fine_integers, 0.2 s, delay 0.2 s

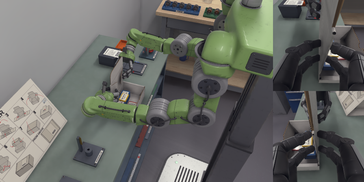R 557 -61 1002, -8 88 -47, 100 9 0, 8, tips 18 -20 143, 18 5 144, -18 5 144, -18 -16 144. L 548 55 973, 8 -88 -47, -100 -10 0, 3, tips 18 19 143, 18 0 143, -18 -1 144, -18 15 144. Base. Camera 56 866 1921, 28 -65 -70, -91 -42 2
55722,-6102,100188,-14752,-16178,-8851,830,1830,-1980,14266,1842,450,14374,-1842,545,14417,-1842,-1596,14422,54833,5512,97333,16469,-14979,9883,304,1833,1865,14307,1842,-38,14324,-1842,-122,14368,-1842,1531,14424,0,0,0

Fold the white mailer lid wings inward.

56031,-9249,100317,-14741,-16172,-8829,6591,1829,-4615,14672,1842,3482,14616,-1842,3542,14620,-1842,-3229,14646,54889,5587,97352,16474,-14989,9899,58,1843,-99,13440,1842,3236,11678,-1842,3226,11621,-1842,-2222,12066,8,18,-5
